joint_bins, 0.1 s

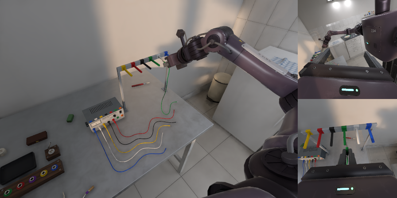R joints 54 77 -39 95 -56 -13 -87, 631 -432 323, 76 7 -65, 8 -100 -1, 7. L joints 17 63 16 122 -67 67 -136, 333 164 491, -23 -97 -7, -90 24 -36, 110. Torso joints 770. Camera 126 -42 686, 63 -36 -69, -50 -87 0

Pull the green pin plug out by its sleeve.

132 123 128 119 125 128 122 0 128 128 129 128 128 128 128 255 128
